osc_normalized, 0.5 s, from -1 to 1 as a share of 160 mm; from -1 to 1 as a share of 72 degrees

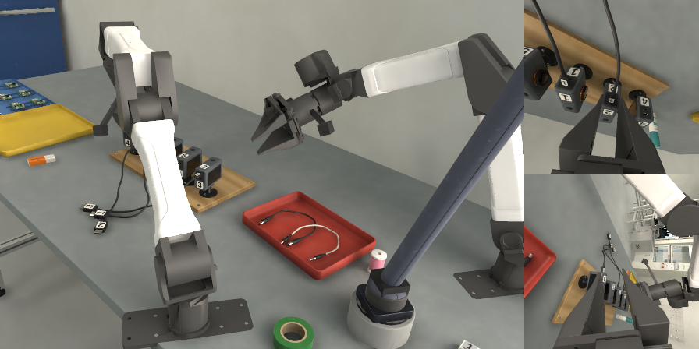R 330 132 175, -7 90 -43, -3 43 90, 30. L 553 370 93, 28 -30 -91, 65 76 -5, 24. Camera -471 347 563, 84 -24 -48, -23 -97 7

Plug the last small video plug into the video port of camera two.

[0.000, 0.000, 0.000, 0.000, 0.000, 0.000, 0.19, -0.291, 0.263, 0.394, 0.013, -0.031, 0.011, -0.99]
